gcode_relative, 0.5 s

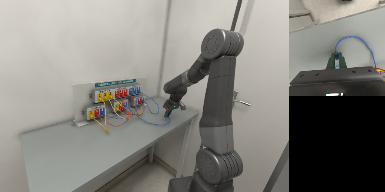R 517 19 891, 29 12 -95, -40 92 -1, 11. Base. Camera -253 387 1298, 92 -23 -31, -22 -97 8

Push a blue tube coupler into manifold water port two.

G91 G1 X-44.4 Y84.5 Z18.3 A-0.1 B0.3 C3.1 S0.1
